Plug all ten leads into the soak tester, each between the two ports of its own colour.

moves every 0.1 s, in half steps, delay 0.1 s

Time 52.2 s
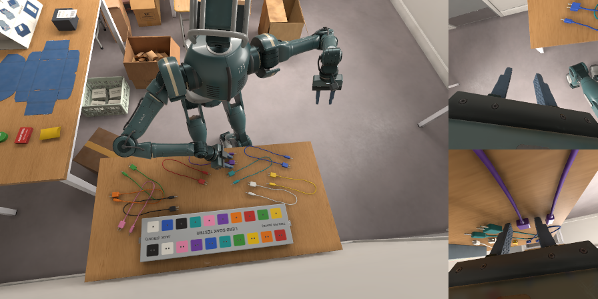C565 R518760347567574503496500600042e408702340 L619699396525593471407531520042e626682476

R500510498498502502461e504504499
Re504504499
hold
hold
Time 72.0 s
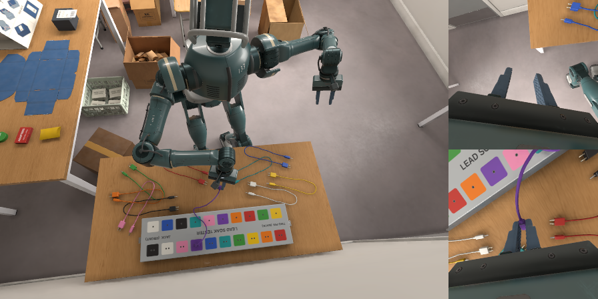C565 R504738307490595470402497521011e434692327 L619700396525593471407531520042e626682476

R506488452462500506500
R508490451465500508500
R508492451465502508500
R508502451464502506500e520488496
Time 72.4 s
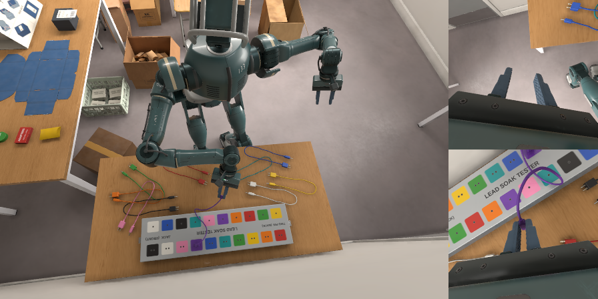C565 R505735296485582445403498523011e438690326 L619699396525593471407531520042e626682476

R507510456464500506500e522484495
R505518466471500506500e520484496
R504524479478500505500e520492498
R502520489e514496499
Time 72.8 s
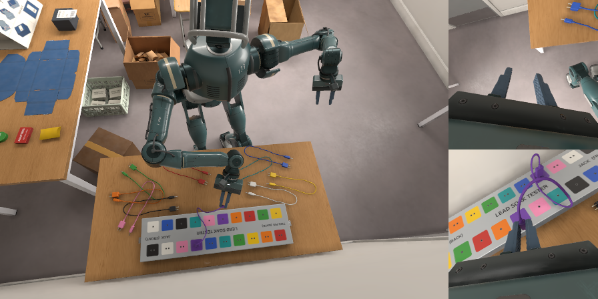C565 R506737286482565426403499524011e443687325 L620700396525593471407531520042e626682476

R499514496
R500508498500500498500
hold
R500500500
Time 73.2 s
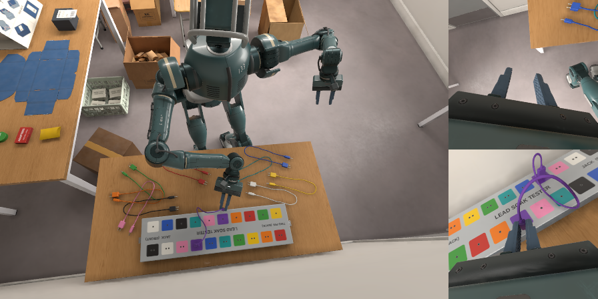C565 R507741285481562423403500524011e444687325 L619700396525593471407531520042e626682476

hold
R500500498
R501500484500500502500
R501500467501500504500
R500502463
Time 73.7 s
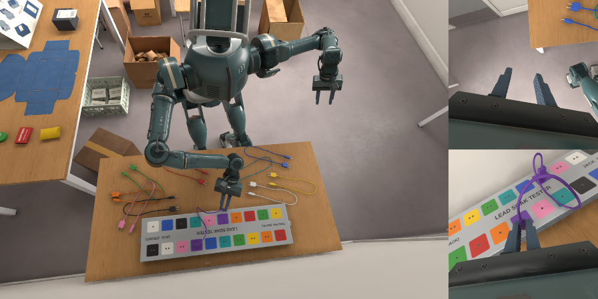C565 R507741284481562423403500524011e445687325 L619700396525593471407531520042e626682476

R501504469502498500500
R500508480
R499508488
R501510496
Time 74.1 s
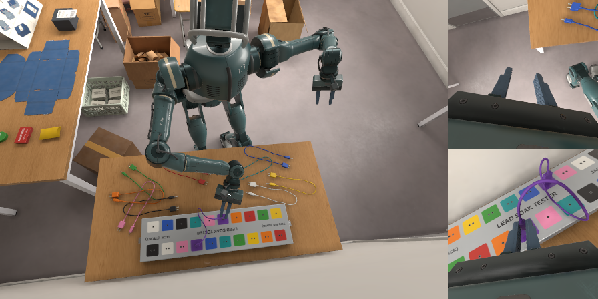C565 R507742277481562424403499523011e445688325 L619700396525593471407531520042e626682476

R502510500
R500512500
R500512500
R500516500
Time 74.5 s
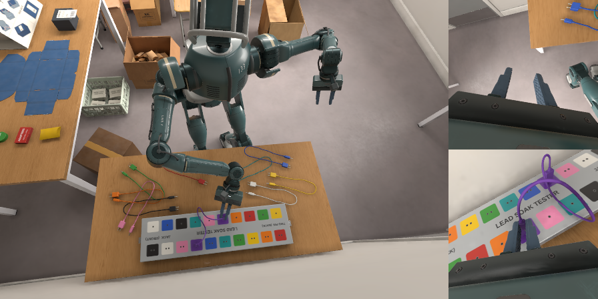C565 R507744276481562424403499523011e446689325 L620700396525593471407531520042e626682476

R500518500
R500516502500500500500
hold
hold
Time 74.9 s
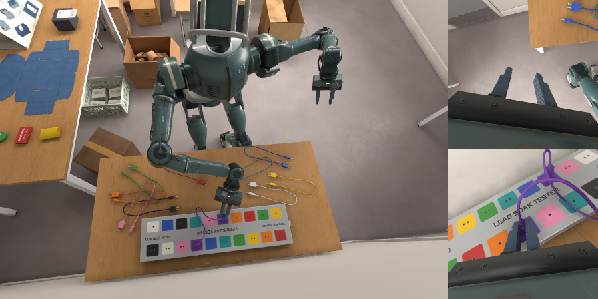C565 R507746276481561423403499523011e446690326 L619699396525593471407531520042e626682476

R500520500
R500530500
R500534500
R500538500
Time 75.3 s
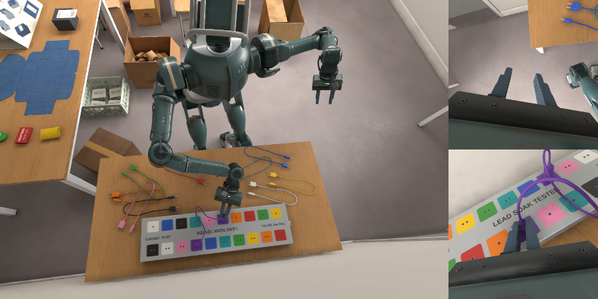C565 R507747276480560423403499524011e447691326 L619699396525592471407531520042e626682476

hold
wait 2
R500528500
R500516500
R500506500
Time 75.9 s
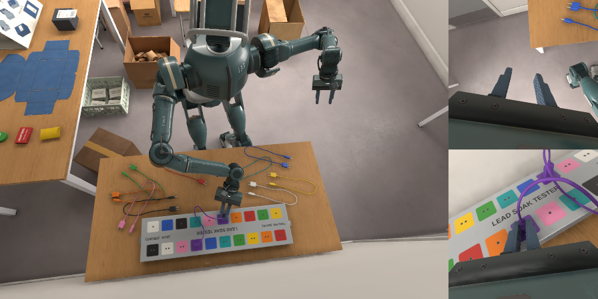C565 R507748276480560422403499524011e447692326 L619699396525592471407531520042e626682476

R500498500
R500494500
hold
hold
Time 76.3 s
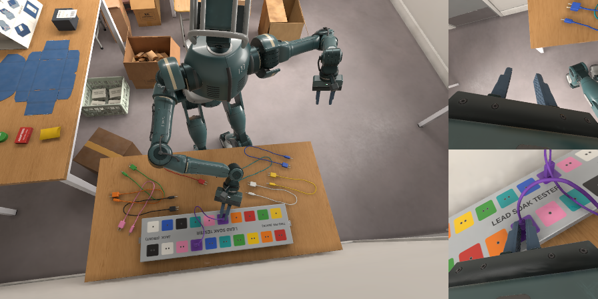C565 R507748276481562424403499523011e446691326 L620700396525593472407531520042e626682476

R500494502500500500514
hold
R500498502
hold
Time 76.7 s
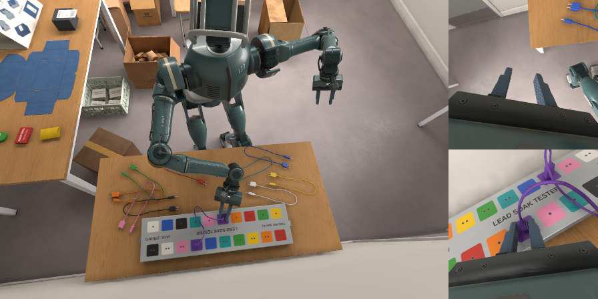C565 R507747276481562424403499523025e446691326 L620699396525593471407531520042e626682476

R500500502
R501496506
R503492512
R504486518
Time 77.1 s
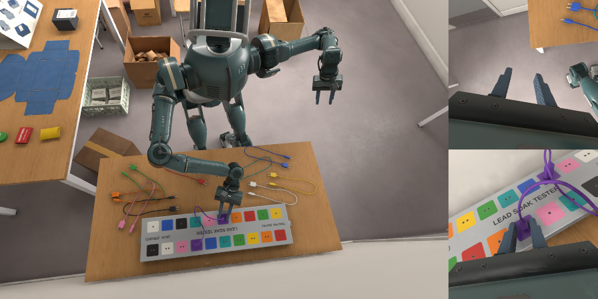C565 R507746277481562424403499523025e446690326 L619699396525593471407531520042e626682476

R505480523e502484498
R507478525
R507480525501498504517
R505480525506494509500
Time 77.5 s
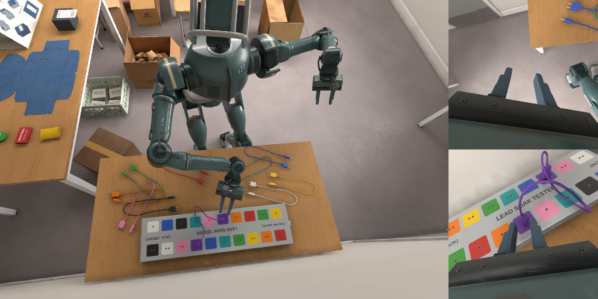C565 R508742282481562424403498523025e446688325 L620700396525593471407531520042e626682476

R505480525512488516500
R508480527515484521500
R508480527518480525500
R508480527518478527500
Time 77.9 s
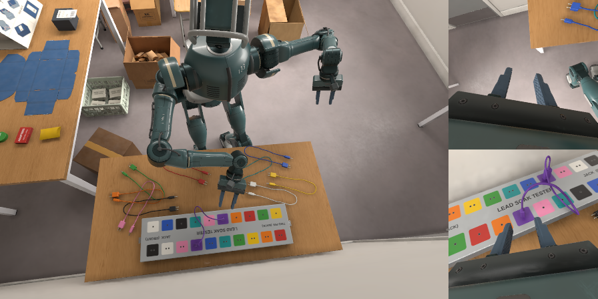C565 R510737288480566428402484512042e447684325 L619699396525593471407531520042e626682476

R508480527518478525500
R508482527518478525500
R505482525520478524500
R506482527520478524500
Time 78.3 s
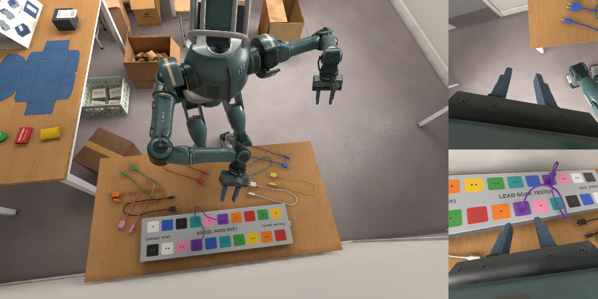C565 R511733294479571433407465492042e449679325 L619699396525593471407531520042e626682476

R506484529519476522500
R507488531519476522500
R507492531519476522500
R507496531519476521500
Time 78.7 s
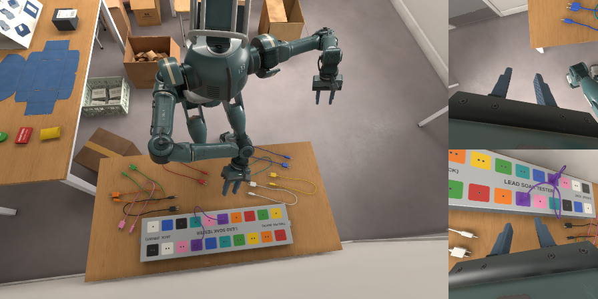C565 R513730300477577440417452470042e451675325 L619699396525593471407531520042e626682476

R507500533519476521500
R509502533519474521500e517482502
R509502533519474521500e517466504
R507504533520474518500e517474504
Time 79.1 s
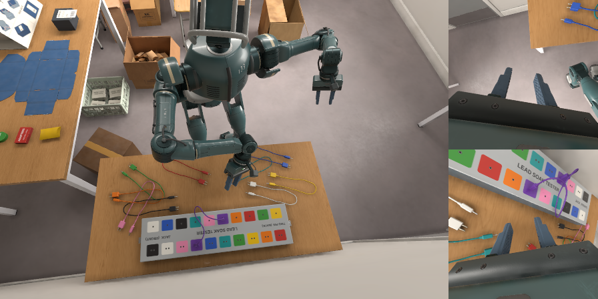C565 R514730307476581447434446448042e454672325 L620699396525593471407531520042e626682476

R507506533520474518500e515488503
R507506531520472518500
R507506531520472516500
R507508533520472516500
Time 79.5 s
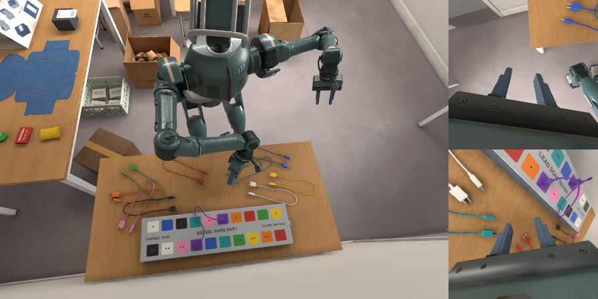C565 R516731314474585454454448428042e457668326 L619700396525593471407531520042e626682476

R507510533520472516500
R507510531522472516500
R507510531522472516500
R507512531519472514500
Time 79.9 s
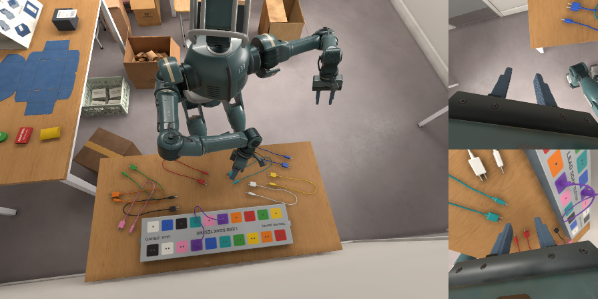C565 R517733322473589462477456413042e460669326 L619700396525593471407531520042e626682476

R506516529519472512500
R506520527521470512500
R505522525521470512500
R507524521521472512500
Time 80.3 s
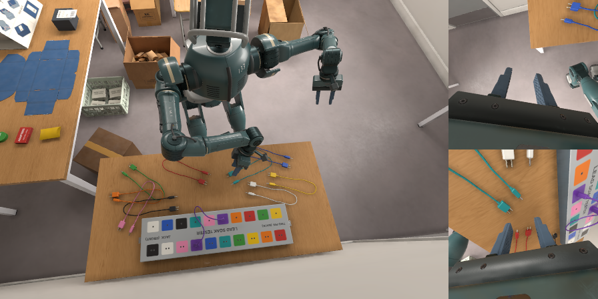C565 R518737328472591470501469405042e463671326 L619700396525593471407531520042e626682476

R504528518521472510500
R503530514523470509500
R502530510523470509500
R501528506522470508500
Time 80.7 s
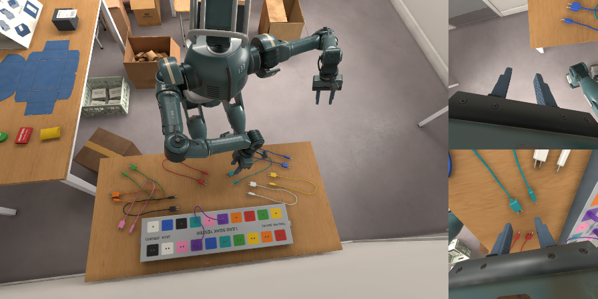C565 R519742331470593478525486404042e464674326 L619699396525593471407531520042e626682476

R501522504518472506500
R500514500513478505500
R500508502509486504500
hold
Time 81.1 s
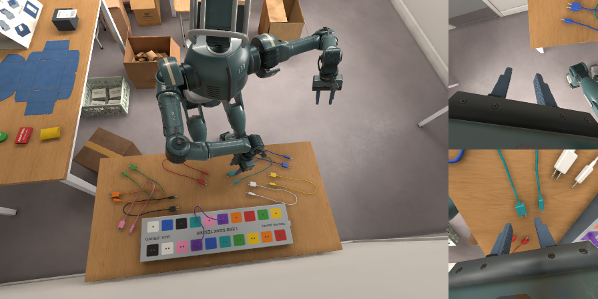C565 R520747332469594485542499409042e465677326 L619700396525593471407531520042e626682476

hold
hold
R498508498497500507500
R495518497493500514500
R494528499490498521500
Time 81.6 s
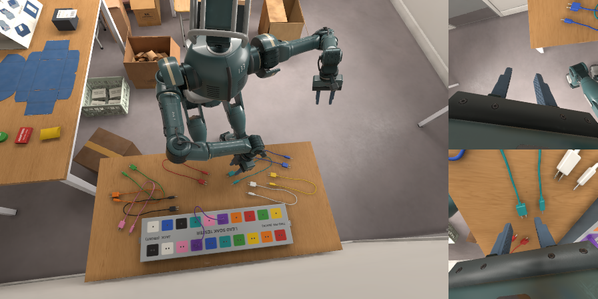C565 R519747332467593484543500410042e466678327 L619699396525593471407531520042e626682476

R494534499487498527500e557504516
R496538499484498530500e569498524
R497536497484498528500e565510527
R498530498489498523500
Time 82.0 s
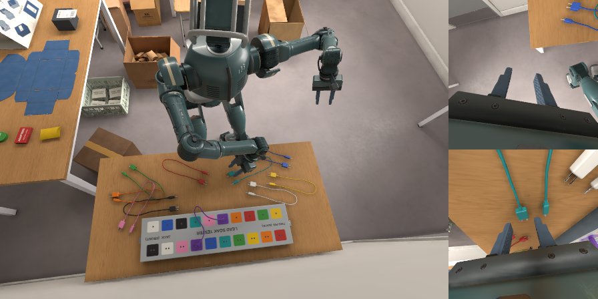C565 R518755332451583475545500411042e478679330 L619700396525593471407531520042e626682476

R498524500493498516500
R500516500496500509500
R500510500
hold
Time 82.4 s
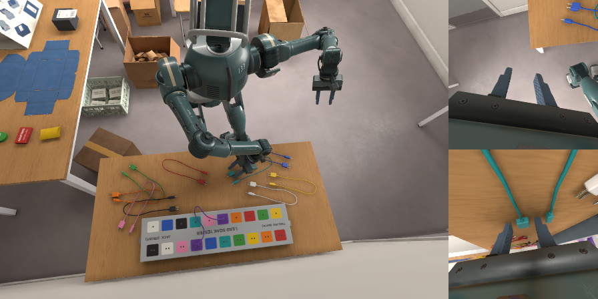C565 R518760331440574470545500411042e486683334 L619700396525593471407531520042e626681476

hold
R500502500500500500460
R500502500500500500460
R500500498500500498462
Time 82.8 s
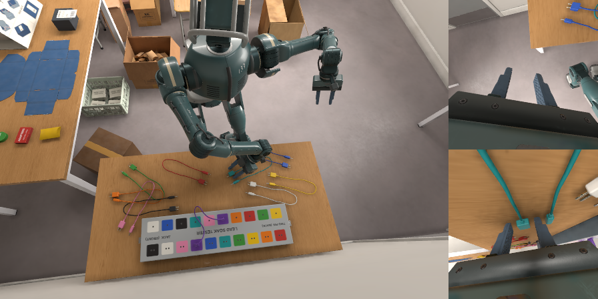C565 R517760332440574470545501411038e486684334 L619700396525593471407531520042e626681476

hold
hold
hold
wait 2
R502486500
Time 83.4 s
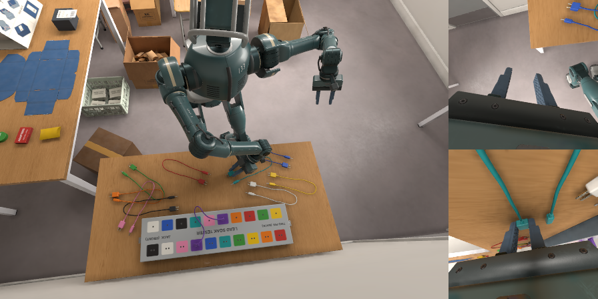C565 R517760332440574470545500411021e486684334 L619700396525593471407531520042e626681476

R502468500e500464498
R500442500498500492500e493438495
R502420500499502484500e469424488
R502410498500506473500
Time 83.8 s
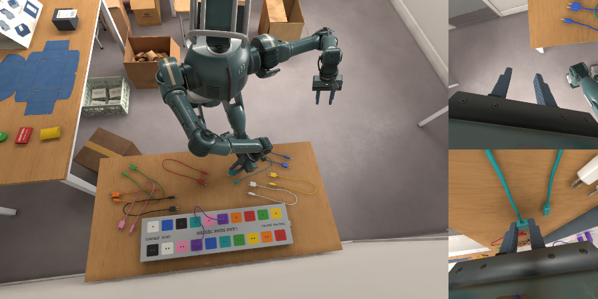C565 R518754332442576469545498411021e485676334 L620700396525593472407531520042e626682476

R501410496499508467500
R501410494499508465500
R503410493500508463500
R505410493500508463500
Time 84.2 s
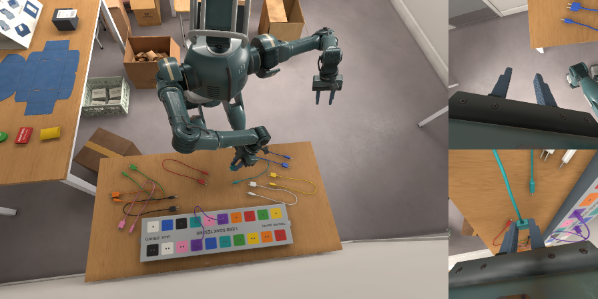C565 R518734331460587471539488409021e471662330 L620700396525593471407531520042e626682476

R505410493500508463500
R504410491502508463500
R502412491505508464500
R503412493505508464500
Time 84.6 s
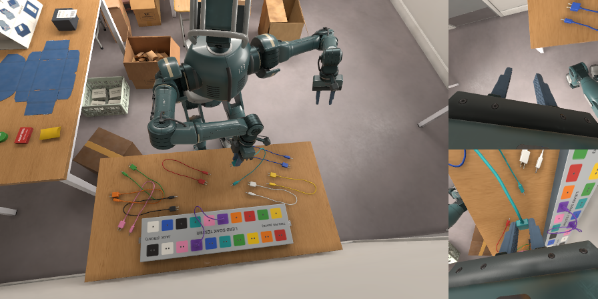C565 R519714329485595473529479407021e455653330 L620700396525593471407531520042e626682476

R505410493505510464500
R505412493505510464500
R505412493505508464500e445484512
R505412493507508464500e451494509
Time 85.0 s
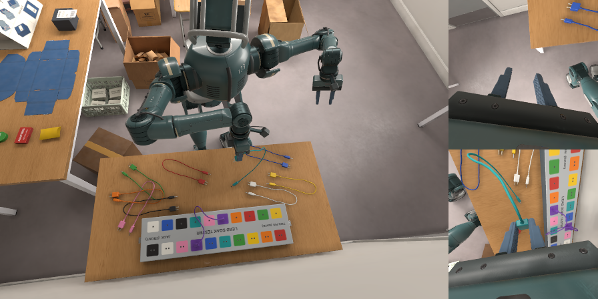C565 R520694328509597477516476404021e441649331 L620700396525593471407531520042e626682476

R503410493508508463500e457502507
R502412491508508463500
R504410491508508463500
R505412493508508463500
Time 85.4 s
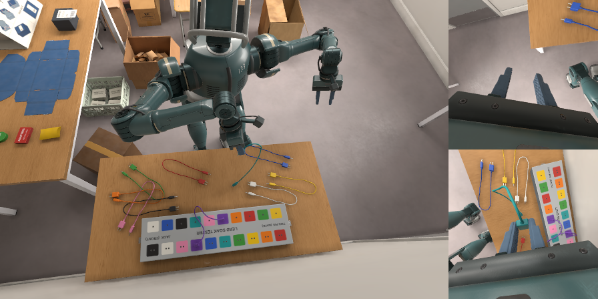C565 R521675326534592481503478402021e431648333 L619700396525593471407531520042e626682476

R505412493508508463500
R505412493511508465500
R505414493513506465500
R505422495513506465500
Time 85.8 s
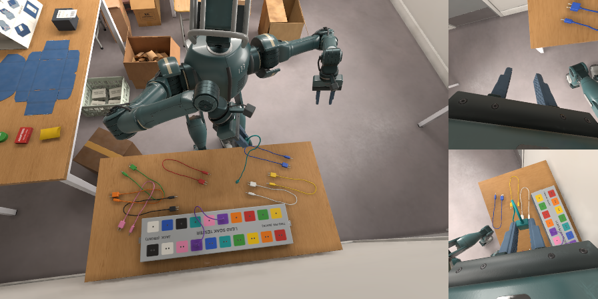C565 R522655324557581484492486401021e426648335 L619699396525593471407531520042e626682476

R503438495511506465500
R501456496510504471500
R501474496508502480500
R502488498
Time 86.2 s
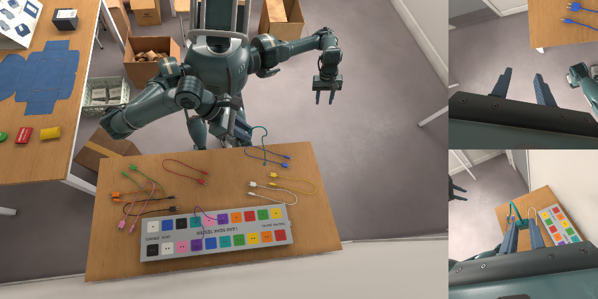C565 R523641323575566488486498401021e422650335 L619699396525593471407531520042e626682476

hold
R500500502500500498500
hold
R500500500500500500500
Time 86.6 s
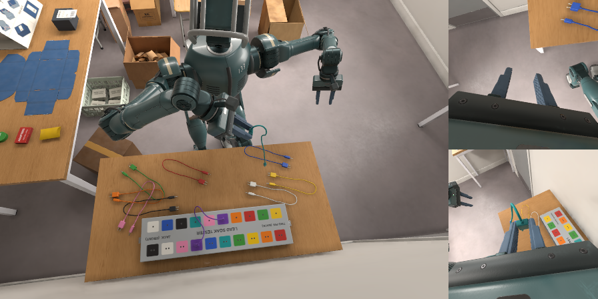C565 R523640323578562489486500401021e421651335 L620700396525593471407531520042e626682476

hold
hold
hold
hold
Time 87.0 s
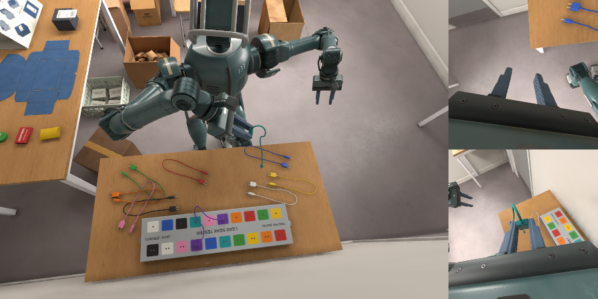C565 R523640323578562489486500401021e421651335 L620700396525593471407531520042e626682476

hold
hold
hold
hold
